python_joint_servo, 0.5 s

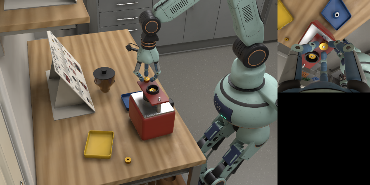R joints 10 11 107 1 54 160, 424 -81 224, 0 -1 -100, -99 -15 0, 30, tips 0 -23 146, 20 11 147, -20 12 146. Torso joints 262. Base. Camera 895 928 1002, -31 -73 -61, -92 38 2
arm.servo_j([0.183, 0.184, 1.865, 0.020, 0.943, 2.795])
arm.gripper.move(0.030)
arm.move_thumb(0.000, -0.023, 0.146)
arm.move_index(0.020, 0.011, 0.147)
arm.move_middle(-0.020, 0.012, 0.146)
torso.move(0.262)
base.move(0.000, 0.000, 0.000)

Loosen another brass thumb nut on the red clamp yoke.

arm.servo_j([0.182, 0.194, 1.876, 0.020, 0.922, 2.794])
arm.gripper.move(0.008)
arm.move_thumb(0.000, -0.021, 0.146)
arm.move_index(0.016, 0.010, 0.147)
arm.move_middle(-0.013, 0.007, 0.147)
